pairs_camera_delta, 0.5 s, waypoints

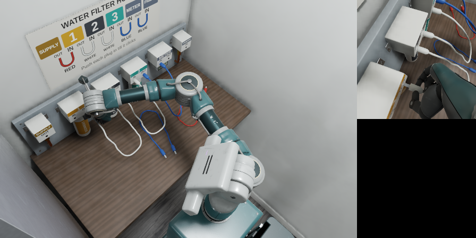R -359 -5 1119, -68 43 60, 58 -19 79, 2, tips 18 34 106, 18 58 108, 6 45 62, -10 43 56, -22 42 51. Base. Camera 1916, 9 -55 -83

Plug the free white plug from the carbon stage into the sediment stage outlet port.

position x=-2 y=-2 z=+0 rotation rx=+0.0 ry=-0.1 rz=+0.0 grip=-2 thumb thumb_x=+1 thumb_y=+11 thumb_z=-5 index index_x=+2 index_y=-12 index_z=-7 middle middle_x=+0 middle_y=+0 middle_z=+0 ring ring_x=+0 ring_y=+0 ring_z=+0 little little_x=+1 little_y=-1 little_z=+1 | base forward=+0 left=+0 turn_left=+0.0
